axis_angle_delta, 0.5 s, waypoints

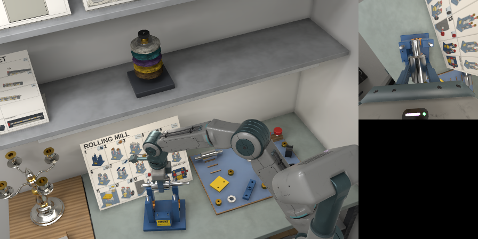R 510 377 197, 0 0 -100, 95 -32 0, 41. Base. Camera -441 553 1417, 71 -20 -68, -33 -94 -6

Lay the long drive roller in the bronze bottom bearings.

position: -0.3 0.0 -7.0; rotation: 0.85 -0.01 -0.52 0.4; gripper: 0.1
base: 0.0 0.0 0.0
